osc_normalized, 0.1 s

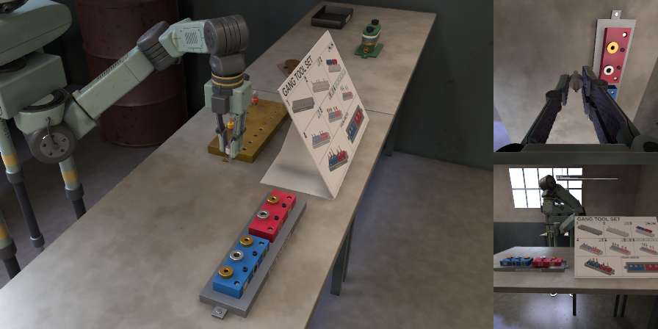R 710 48 201, 0 0 -100, 100 0 0, 18. Base. Camera 1118 -765 767, -34 75 -56, 91 41 -1

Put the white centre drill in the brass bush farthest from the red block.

[0.051, -0.139, -0.016, 0.000, 0.000, 0.000, 1.00, 0.000, 0.000, 0.000]
